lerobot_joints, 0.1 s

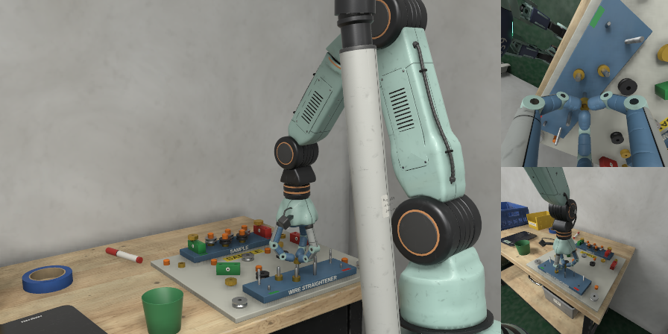R joints -6 3 134 -2 35 5, 308 36 62, -1 0 -100, 100 4 -1, 12, tips 0 -14 132, 12 7 133, -12 7 132. Torso joints 271. Base. Camera -599 803 509, 80 -57 -19, -58 -81 -2
{"j1.pos": -6.5, "j2.pos": 3.1, "j3.pos": 134.0, "j4.pos": -1.6, "j5.pos": 35.1, "j6.pos": 5.4, "grip.pos": 8, "thumb_x.pos": 0.0, "thumb_y.pos": -13.7, "thumb_z.pos": 132.3, "index_x.pos": 12.2, "index_y.pos": 7.0, "index_z.pos": 132.5, "middle_x.pos": -11.9, "middle_y.pos": 6.9, "middle_z.pos": 132.0, "t1.pos": 271.1, "forward.pos": 0.0, "left.pos": 0.0, "turn_left.pos": 0.0}

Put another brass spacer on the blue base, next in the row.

{"j1.pos": -6.5, "j2.pos": 3.7, "j3.pos": 134.3, "j4.pos": -1.6, "j5.pos": 34.3, "j6.pos": 5.4, "grip.pos": 0, "thumb_x.pos": 0.0, "thumb_y.pos": -5.8, "thumb_z.pos": 127.2, "index_x.pos": 1.2, "index_y.pos": 0.9, "index_z.pos": 124.5, "middle_x.pos": -1.9, "middle_y.pos": 0.9, "middle_z.pos": 124.8, "t1.pos": 271.1, "forward.pos": -0.1, "left.pos": -0.2, "turn_left.pos": 0.0}
